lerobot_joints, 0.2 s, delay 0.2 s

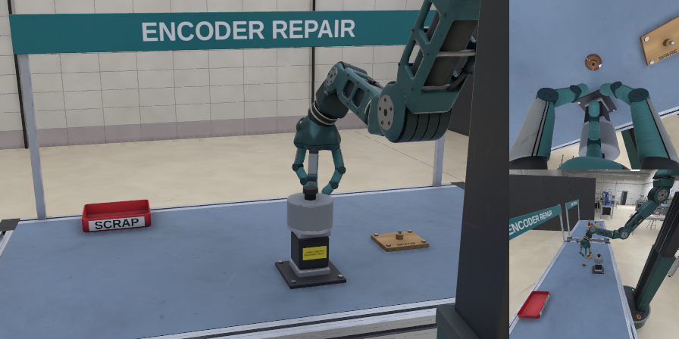R joints -8 28 74 21 -68 147, 579 111 129, -1 0 -100, -77 -63 1, 23, tips 0 -20 151, 17 10 151, -18 11 151. Torso joints 845. Base. Camera -553 331 476, 96 -8 -25, -8 -100 -1
{"j1.pos": -8.3, "j2.pos": 27.5, "j3.pos": 74.0, "j4.pos": 21.1, "j5.pos": -67.9, "j6.pos": 147.3, "grip.pos": 16, "thumb_x.pos": 0.0, "thumb_y.pos": -19.5, "thumb_z.pos": 151.3, "index_x.pos": 16.8, "index_y.pos": 9.7, "index_z.pos": 151.0, "middle_x.pos": -18.3, "middle_y.pos": 10.5, "middle_z.pos": 151.0, "t1.pos": 845.0, "forward.pos": 0.0, "left.pos": 0.0, "turn_left.pos": 0.0}

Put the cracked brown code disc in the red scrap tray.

{"j1.pos": -7.5, "j2.pos": 33.2, "j3.pos": 47.3, "j4.pos": 26.7, "j5.pos": -48.1, "j6.pos": 137.0, "grip.pos": 19, "thumb_x.pos": 0.0, "thumb_y.pos": -22.5, "thumb_z.pos": 152.3, "index_x.pos": 18.8, "index_y.pos": 10.7, "index_z.pos": 152.0, "middle_x.pos": -19.3, "middle_y.pos": 11.5, "middle_z.pos": 152.1, "t1.pos": 845.0, "forward.pos": 0.1, "left.pos": 0.0, "turn_left.pos": 0.0}
